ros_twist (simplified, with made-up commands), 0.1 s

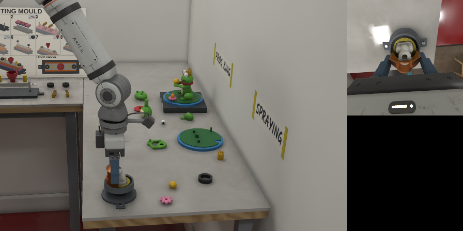R 476 -312 71, 0 0 -100, -21 -98 0, 63. Camera 186 -1394 732, 35 84 -41, 93 -36 4

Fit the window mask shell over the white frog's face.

twist: {linear: {x: 0.002, y: -0.001, z: -0.022}, angular: {x: 0.00, y: 0.00, z: 0.00}}
gripper: {position: 0.054}
